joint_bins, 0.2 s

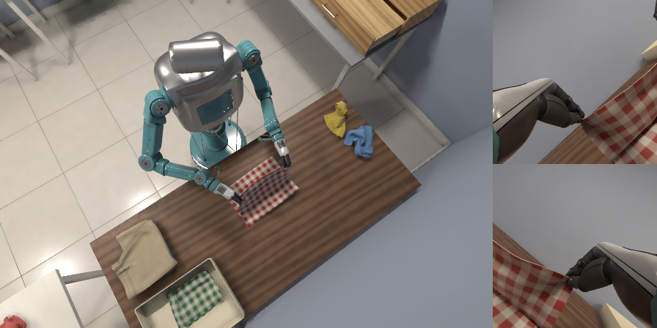R joints 31 40 -41 106 -10 -26 61, 594 -156 156, 64 30 -71, 69 18 70, 0, tips 15 42 125, 23 48 125, 6 49 126. L joints 14 15 -21 114 -12 -37 28, 571 143 154, 69 -12 -72, -71 12 -70, 0, tips 11 -43 124, 20 -45 124, 4 -49 126. Torso joints 305. Base. Camera 787 -250 1487, -24 16 -96, 55 83 0

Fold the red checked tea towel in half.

106 127 137 137 115 131 131 0 128 128 128 128 128 128 128 128 128 108 127 129 136 117 136 132 0 128 128 128 128 128 128 128 128 128 128 128 128 128
